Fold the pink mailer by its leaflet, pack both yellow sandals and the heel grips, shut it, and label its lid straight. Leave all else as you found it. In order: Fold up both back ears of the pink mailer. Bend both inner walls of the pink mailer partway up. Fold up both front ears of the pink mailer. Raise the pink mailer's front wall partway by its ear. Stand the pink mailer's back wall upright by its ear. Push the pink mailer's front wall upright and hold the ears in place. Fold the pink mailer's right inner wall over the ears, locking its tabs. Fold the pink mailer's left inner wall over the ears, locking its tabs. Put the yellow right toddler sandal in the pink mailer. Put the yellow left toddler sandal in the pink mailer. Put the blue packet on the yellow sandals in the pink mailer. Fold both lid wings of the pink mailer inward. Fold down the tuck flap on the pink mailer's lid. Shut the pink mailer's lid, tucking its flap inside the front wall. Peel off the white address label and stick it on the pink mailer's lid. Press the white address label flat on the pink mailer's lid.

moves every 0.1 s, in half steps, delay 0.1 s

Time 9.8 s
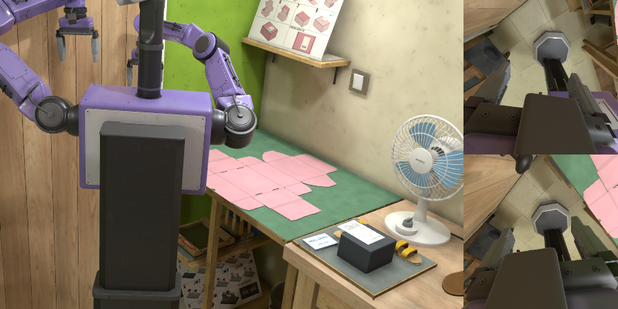C523 R439639731500600500600500505094e493587669 L392608684507600499599493492094e339581619

B508500424
B508499420
B508499418
B508499418
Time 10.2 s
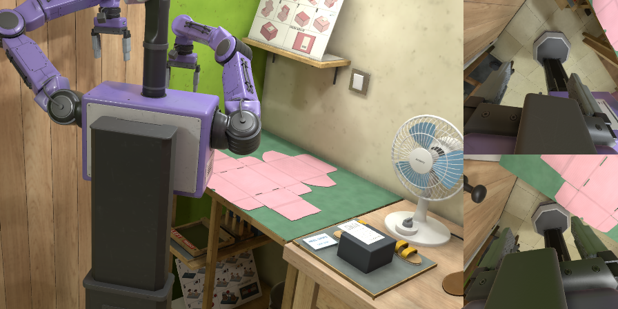C523 R477639735500600500598500478094e515587660 L419608702507600497594493467094e352581656

B508499420
B509499421
B508499424
B507500429
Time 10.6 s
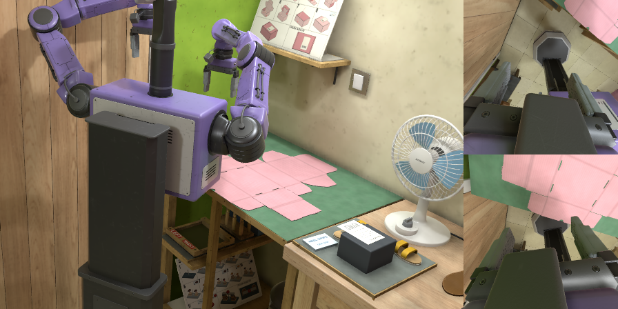C523 R511639729500600500590500456094e530587647 L447608711506600496583493445094e371581682

B507500435
B507500440
B505500447
L498500500 B504500456
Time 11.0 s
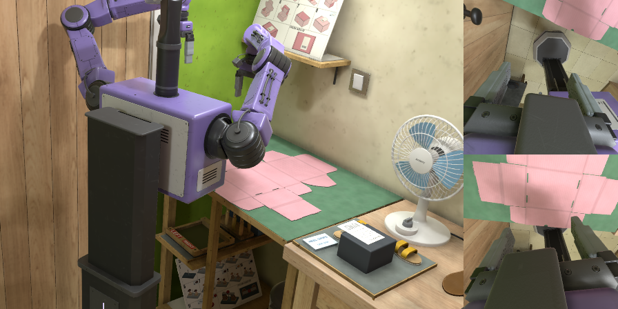C523 R535639720500600500580500440094e539587636 L470608713505600495572493431094e389581699

B504500465
B503500474
R496500501 B502500484
L496500501
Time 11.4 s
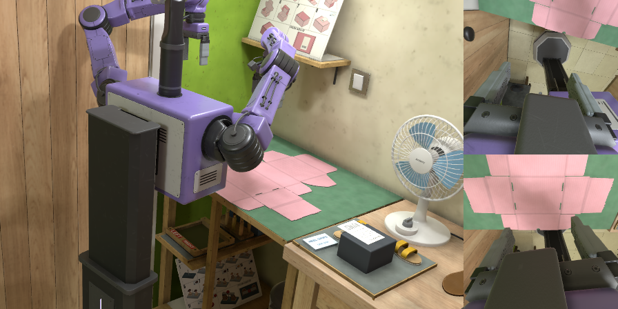C523 R546639714500600500575500434094e542587630 L480608713504600495566493425094e399581706

R496500501
hold
hold
hold
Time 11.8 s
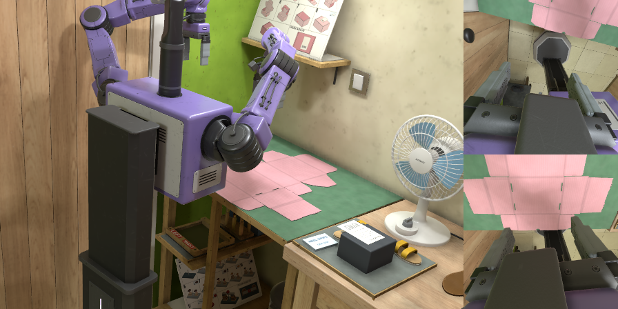C523 R545639714500600500575500434094e542587630 L479608713505600495566493425094e398581706

hold
R534542487502504500500 L531540519e524522530
R565584478502508502500 L561580540e545534547
R587612470503510505500 L582608555500502500500
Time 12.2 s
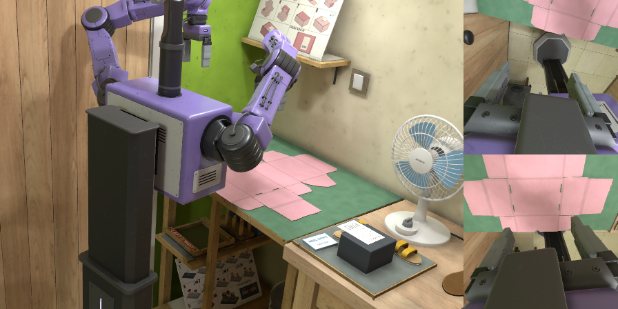C523 R548643713500600501574500433094e543587630 L481612715504600495566493425094e399582707

R595616470503512505500 L591612560
R593616468503512503500 L589612559
R588612467503512503500 L584610556500502498500
R584612466503510503500e557546482 L580608555
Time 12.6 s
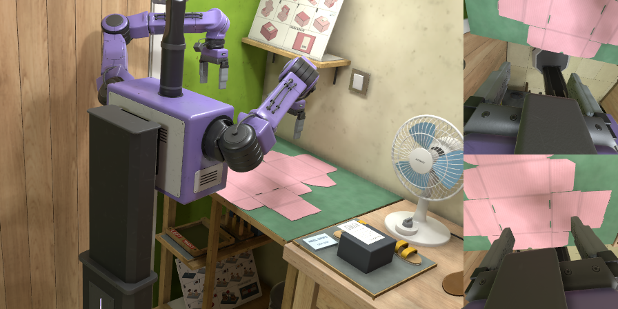C523 R568668707497600503568504427094e558592625 L500635727503600494565493425094e415589717

R581610467503510503500 L581610557
R571592475504510501500 L585612558502502498500e584550525
R555568482 L587612559
R531538489502504500500 L586612556503502497500
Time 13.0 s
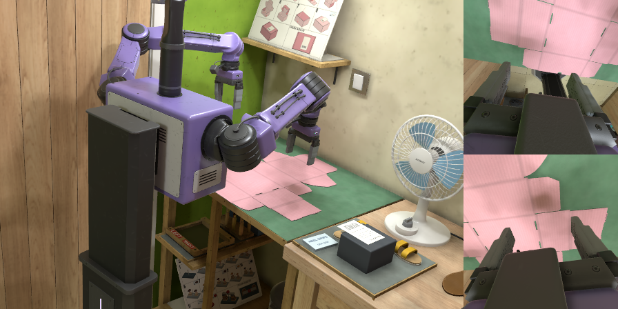C523 R581685702496600505564506423094e566601623 L515656738503600494564493424094e432597722

R514518493 L581610557
L581610557503502497500
L582606555
L575596548502502498500e602580476
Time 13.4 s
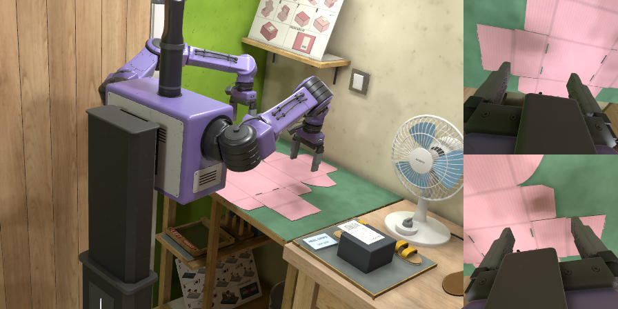C523 R583688701496600505563507423094e567602622 L530676749504600494564493423094e452609721

L561578540e587574470
L539552525e559552474
L521526515e533528483
L509508506
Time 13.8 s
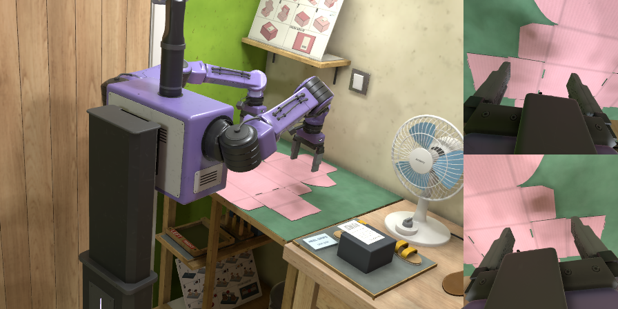C523 R583688701495600505563507423094e567602622 L539687754503600494563493423094e463619717

hold
hold
hold
hold
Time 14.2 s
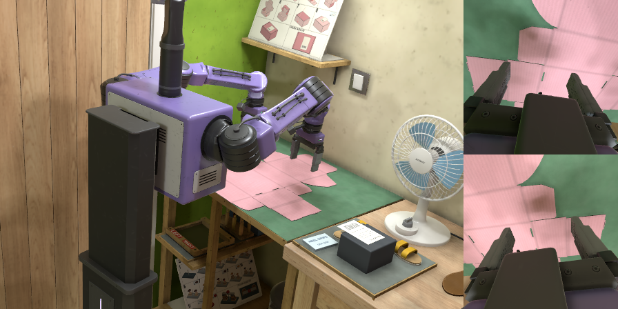C523 R583688701496600505563507423094e567602622 L539688755504600495563493423094e465621716

R502530490502500500472 L487528513498502498472
R506560481502502500460 L475558529498502498460
R509582477502502502460 L467582538498502498460
R508584481 L472586535498502500481
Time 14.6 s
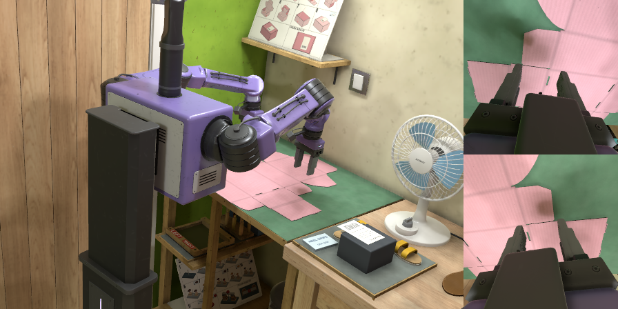C523 R583694699495600506562508422041e568604622 L536694758505600494562492422050e464623717

R507582487 L483582523
R501574494 L494572507
R498556500e503538507 L500554498
R498538502 L501538496
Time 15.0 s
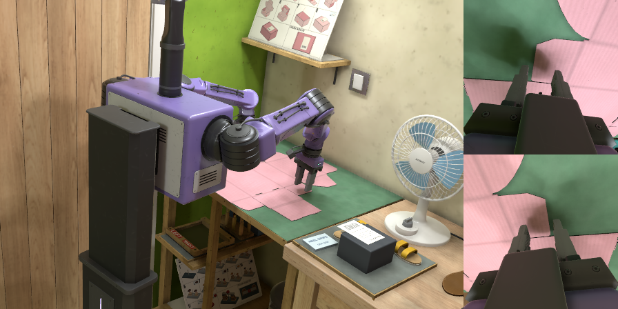C523 R584709697494600506562508422040e569611623 L533709762505600493562491422040e467633715

R498522502 L500522500
R497512503 L502514498
R491506510 L508506492
R486504517502500500500 L514502483
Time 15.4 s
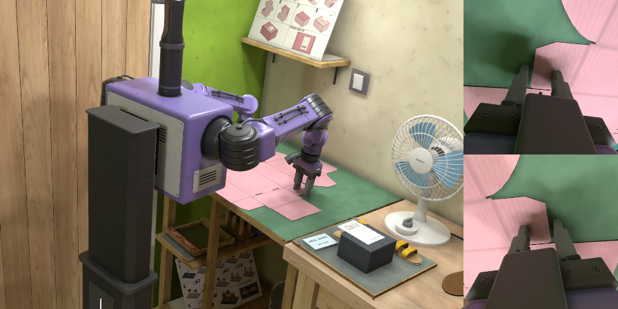C523 R584713697495600506562508422041e569615624 L533713761505600494562492422040e469637713

R486504517 L514502485
R491502512 L508500492
R493492511 L505492495497500497500
R491482510505500503500 L506480493
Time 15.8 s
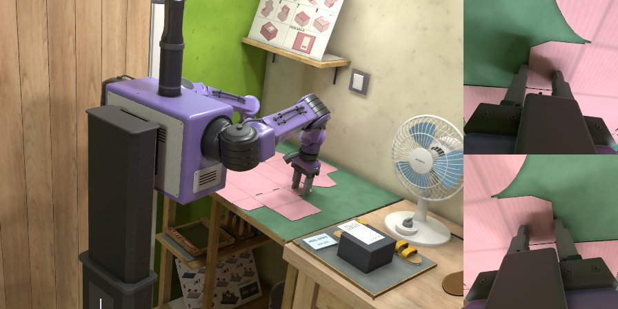C523 R583713699496600506562507422042e568615626 L535713760505600494562493422042e468636713

R489462514509500506500 L510462490491500494500
R484446517512500511500 L515448481488500491500e480480514
R478438526515500514500 L523440470485500486500
R470442534517500514500 L530442460483500486500
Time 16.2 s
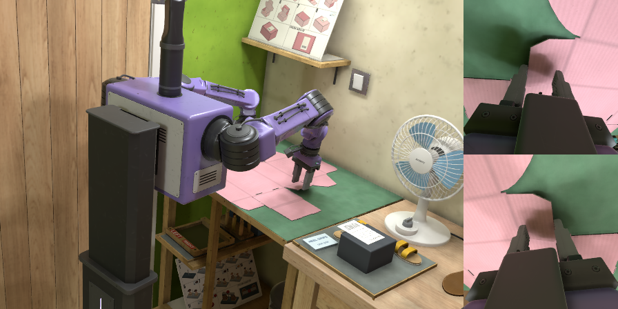C523 R582705701491599511562514423043e570611623 L536704759509599490562486423043e465631716

R461450546519500515500 L538450451481502485500
R455462553519500515500 L543464444481502485500
R451480561517500516500 L549482439481502485500
R449498562517500516500 L549500439480500487500
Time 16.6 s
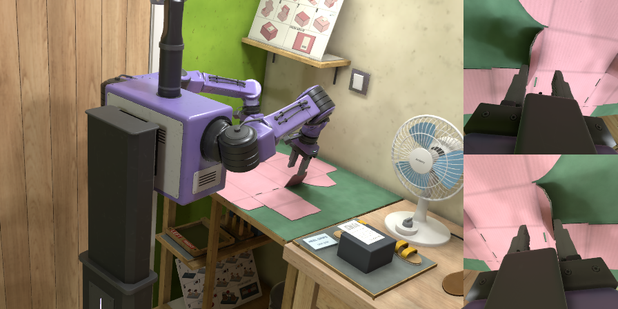C523 R575695709484596521560527425041e569608622 L543694750517597480560474424040e464627717

R449518562517500516500 L548520441480500487500
R454538557517500516500 L543538448480500487500
R461558546515498514500 L534556457482500488500
R472556541517500514500 L532556468483500486500
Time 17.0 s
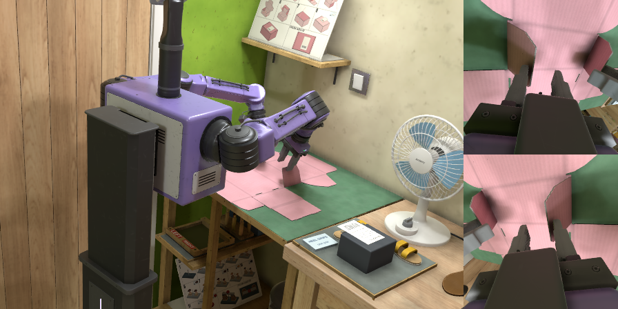C523 R567700719475592530557539428040e567616626 L551699740524592470557461428040e466631715

R482550525516500512500 L520550476485500486500
R489544512516500510500 L510542482486500489500
R495530503511500507500 L504528491
R498516502 L503516497495500497500
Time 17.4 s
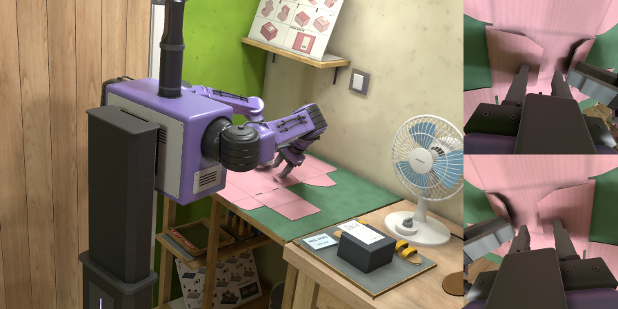C523 R564708722469587538555549432040e568624626 L553707736530587462554451432040e469638712

hold
hold
hold
R503454497482500488500e483460513 L497452505517500514500
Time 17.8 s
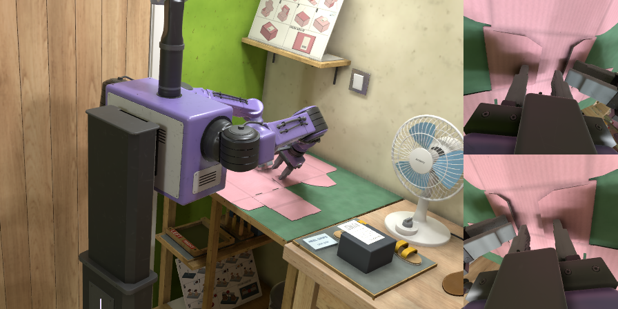C523 R564708722469587539554550432040e568624626 L553708736531587461554450432040e469639712

R507406485466500476492e467420521 L487404513533500526492e477412530
R515386452460500468500e472390504 L453388528540500530500e455392537
R516410409464500469519 L413412540537500529511e434408538
R524444374469500474500 L381446553532500524500e412424544
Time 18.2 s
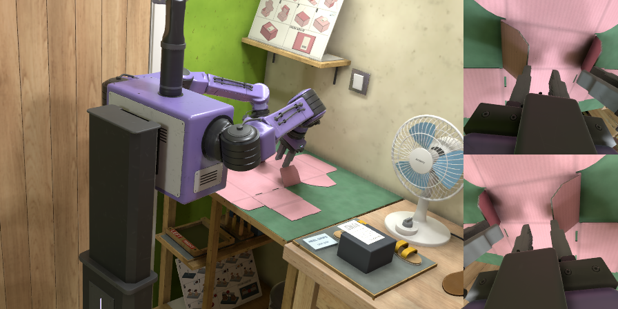C523 R566692715485597520561525425039e565607626 L546691741516597481560475424051e462622718

R530472357474500480533 L369472561524500520522e400446541
R536498350480500487500 L364498566515500514500e393470537
R536514352489500493509 L366516566508500508508e394492531
R534524352492500498500 L366526566503500505500
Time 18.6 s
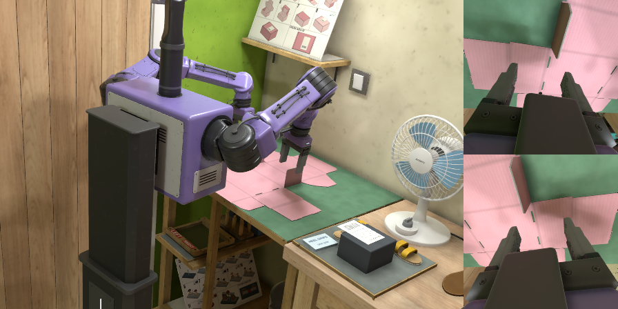C523 R572689692494599509562510423082e567594616 L525688751507599493562490422081e447615724

R531532355494500499508 L368534565503500505509
R525556372 L385556554
R519580400496500499505 L409580541502500502504
R509590441e518528500 L446590523e474540504
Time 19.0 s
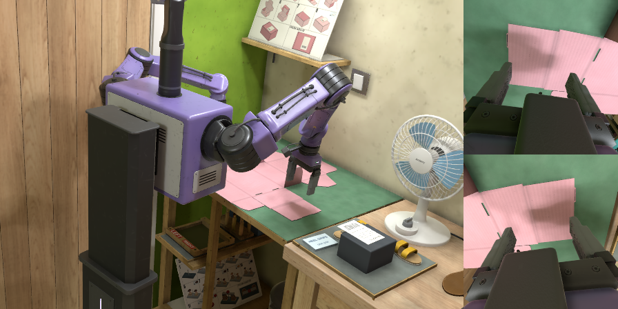C523 R577699665495600507563508422094e574588600 L500699762505600495562493422094e427618727

R503582476e514536522 L479582510e499540504
R498560498e506532526 L498562500
R498540502e503524521 L503540497
R498522500 L501522496
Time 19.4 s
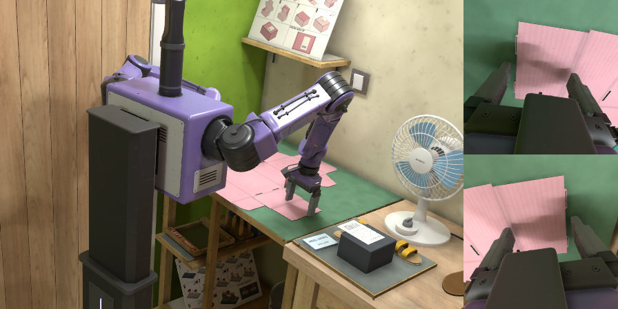C523 R578712662495600505563507422094e576594603 L497712763505600494562493422094e427624728

R498512502 L501512496
R492506508 L507506489
R486504517 L514504483
L514502483
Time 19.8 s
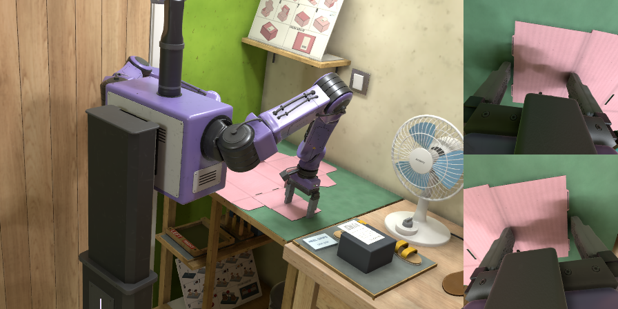C523 R577713663496600505563506422094e575595606 L498713762504600495562494422094e428624728

R491500512 L508500492
R491490512 L508490492
R491480512 L508480492
R489466512 L511466486
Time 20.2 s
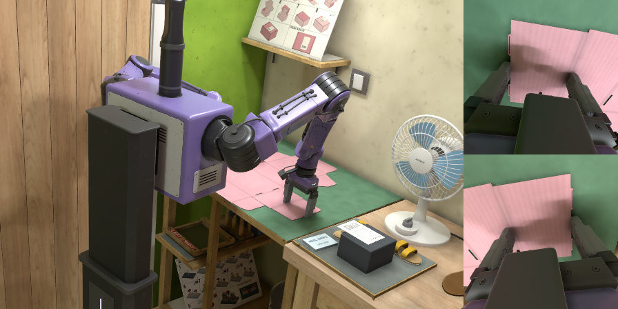C523 R577712663497600503563505422094e575594606 L498711762504600496563495422094e428623728

R487454513 L514454483
R481444522 L520444474
R477438530e491474486 L526440467
R468440540e487478493 L534442458
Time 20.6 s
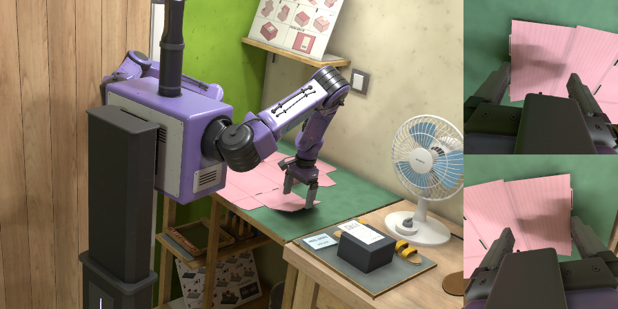C523 R575704665497600503562504422094e573590604 L499703760503600497563496422094e427619728

R463446547e485482501 L539448454
R459454554507500506500e486488509 L543458446
R456466558509500506500e489494514 L545468447491502494500e509490498
R462478551509500506500 L539480454e506500499
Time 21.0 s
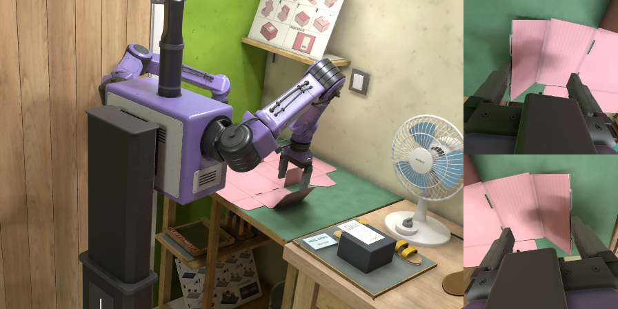C523 R569693672497600504562505422094e570585605 L505692752503600497563495422094e428614727

R471490538 L530492466491502494500e506502499
R483498523 L519500480
hold
R499506506 L505506497497500497500
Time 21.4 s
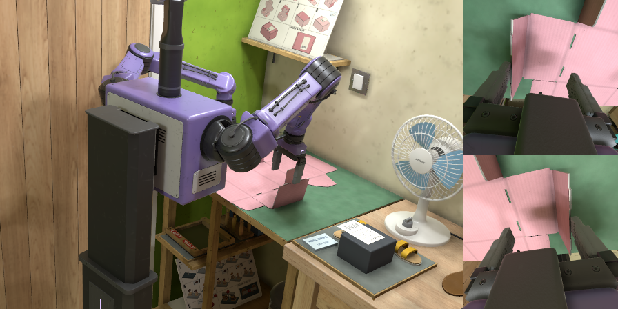C523 R564690678495600506562508422094e567585608 L510689747505600494562492422094e430612726

R499506504
hold
R494504501 L497504495
R469486483 L475486476
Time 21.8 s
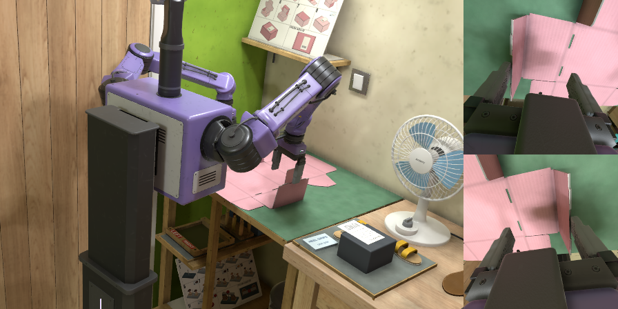C523 R564690678495600507562508422094e567585607 L510689746506600494562491422094e430612726

R437472459502500502480 L446472451498500500480
R405478438 L414478425e403486492
R390504426500500500470 L399504412500500500463e392506490
R404556433 L411556422
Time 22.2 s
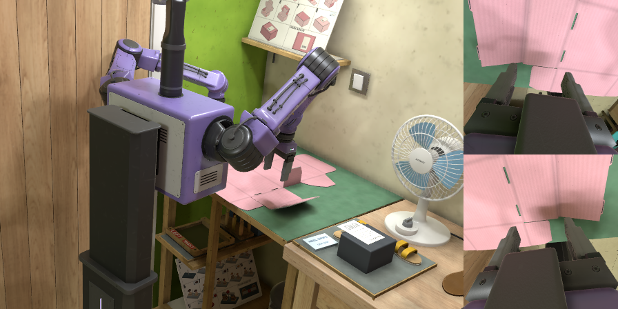C523 R550687668495600507562509422047e561576603 L497687735506600494562491422047e414610725

R433598454498500500493e468510558 L439596445500500502494
R466614478e479536573 L468614470
R485602493e484544570 L489604487
R494576499e490538553 L499576494
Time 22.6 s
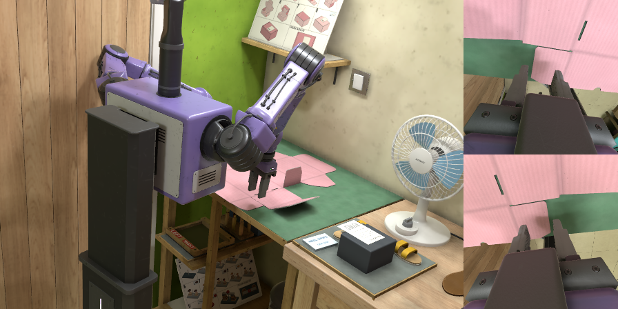C523 R541706663495600506562508422040e556580615 L489706727505600494562492422041e409617725

R496552499e491530539 L499550494
R496530499e495520523 L499530494
R498518502e495512513 L501518496
R494508509e493506511 L508510492
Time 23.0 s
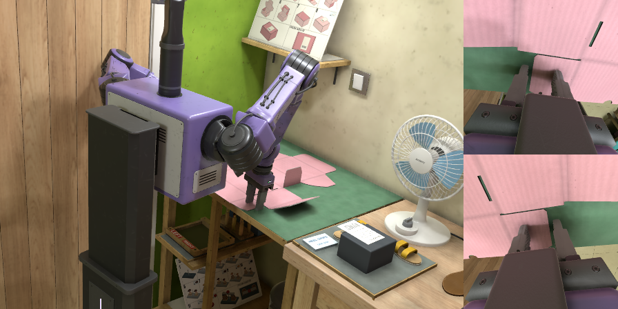C523 R540713662495600506562508422040e555584620 L489713726505600494562492422041e412619726

R488504518e493506511 L514502485
R488504518502500502500e494506509 L514502483
R493500513 L508500492
R496492509 L505492495497500497500
